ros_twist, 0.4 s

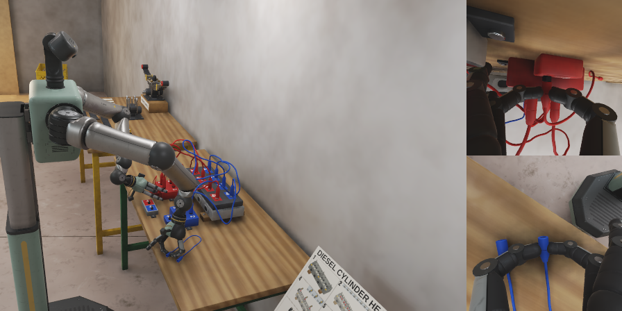R 419 -355 2, -29 -18 -94, -60 80 3, 6, tips 0 -13 128, 23 90 139, 0 11 130, -23 103 128. L 493 152 44, 84 22 -50, -26 97 -1, 6, tips 0 15 129, 23 -78 145, 0 -9 131, -23 -78 145. Base. Camera 12 -1651 1026, 42 82 -38, 90 -42 9

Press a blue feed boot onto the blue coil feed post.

right_twist: {linear: {x: 0.000, y: 0.000, z: 0.000}, angular: {x: 0.00, y: 0.00, z: 0.00}}
right_gripper: {position: 0.000}
right_thumb: {thumb_x: 0.000, thumb_y: -0.014, thumb_z: 0.016}
right_index: {index_x: 0.000, index_y: -0.020, index_z: 0.013}
right_middle: {middle_x: 0.000, middle_y: 0.017, middle_z: 0.027}
right_ring: {ring_x: 0.000, ring_y: 0.000, ring_z: 0.000}
left_twist: {linear: {x: 0.000, y: 0.000, z: 0.013}, angular: {x: 0.00, y: 0.00, z: 0.00}}
left_gripper: {position: 0.000}
left_thumb: {thumb_x: 0.000, thumb_y: 0.047, thumb_z: 0.043}
left_index: {index_x: 0.000, index_y: 0.000, index_z: 0.000}
left_middle: {middle_x: 0.000, middle_y: -0.062, middle_z: 0.077}
left_ring: {ring_x: 0.000, ring_y: 0.000, ring_z: 0.000}
cmd_vel: {linear: {x: 0.000, y: 0.000}, angular: {z: 0.000}}
